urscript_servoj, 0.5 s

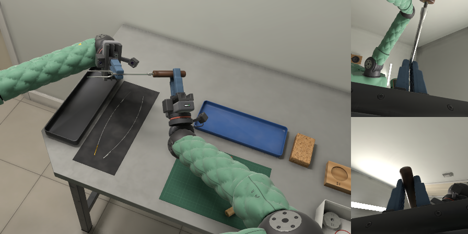R joints -52 116 23 109 110 65 90, 836 -468 251, 83 29 48, 37 36 -85, 18. L joints 75 -6 -69 49 -5 97 20, 769 -318 282, -81 -46 35, 40 -1 92, 5. Torso joints 564. Camera 55 -527 1018, 63 3 -78, 16 -98 9
servoj([-0.9089, 2.0273, 0.4050, 1.9018, 1.9149, 1.1415, 1.5633]) # right
rq_move(212) # right
servoj([1.3016, -0.1073, -1.2093, 0.8586, -0.0851, 1.6871, 0.3523]) # left
rq_move(244) # left
set_torso([0.564])

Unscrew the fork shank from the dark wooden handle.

servoj([-0.9115, 2.0295, 0.4068, 1.9034, 1.9154, 1.1445, 1.5609]) # right
rq_move(255) # right
servoj([1.2740, -0.1037, -1.1914, 0.8777, -0.0560, 1.6544, 0.3593]) # left
rq_move(200) # left
